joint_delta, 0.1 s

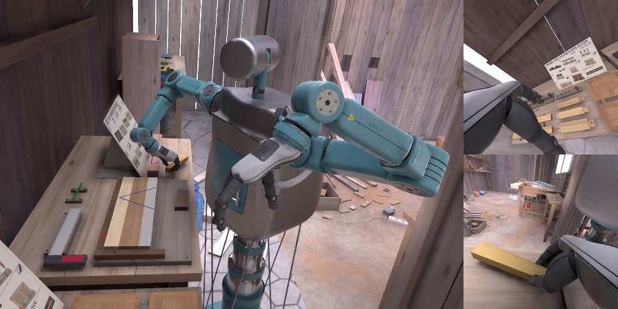R joints 61 94 -100 112 96 -86 -107, 105 -490 55, -32 -38 -87, -68 73 -7, 20, tips 15 30 124, 19 64 125, 4 64 125. L joints 23 104 15 109 101 -82 23, 387 435 445, 0 0 -100, -100 0 0, 96, tips 15 12 123, 21 -106 124, 4 -106 125. Torso joints 373. Base. Camera 726 848 788, -53 -74 -41, -83 54 9

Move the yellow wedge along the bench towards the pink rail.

R483475488474495530496486t503534485i501477491m500488495 B500500500
